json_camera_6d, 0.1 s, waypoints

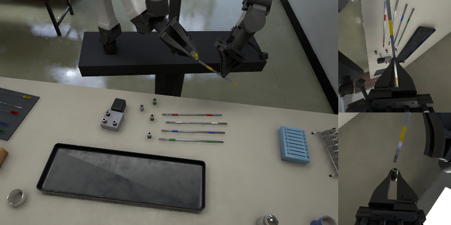R 78 -177 678, 43 63 -64, 68 -70 -22, 15. L 194 -134 772, -56 76 35, 32 58 -75, 5. Camera 747, 7 -57 -82
{"right": {"position": [0.078, -0.177, 0.678], "rotation": [0.586, 0.341, 0.735, 0.683, -0.695, -0.223], "gripper": 0.015}, "left": {"position": [0.194, -0.134, 0.772], "rotation": [0.765, 0.302, 0.569, 0.325, 0.582, -0.746], "gripper": 0.005}}

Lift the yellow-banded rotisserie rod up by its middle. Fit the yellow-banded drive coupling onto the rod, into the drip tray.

{"right": {"position": [0.078, -0.177, 0.679], "rotation": [0.586, 0.342, 0.735, 0.684, -0.694, -0.223], "gripper": 0.005}, "left": {"position": [0.194, -0.134, 0.772], "rotation": [0.765, 0.303, 0.569, 0.324, 0.582, -0.746], "gripper": 0.000}}
